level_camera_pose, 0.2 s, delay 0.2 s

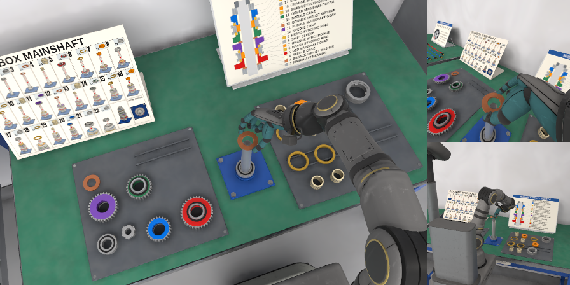R 41 773 361, -48 81 -32, -55 1 84, 29, tips 13 10 105, 13 66 105, 5 38 53. Base. Camera 983, -5 91 42, 100 5 0
R510693340452581468445501584029t500500500i500500500m500500500 B500500500

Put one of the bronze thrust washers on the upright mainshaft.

R510699340454583468445502584013t501512499i501489499
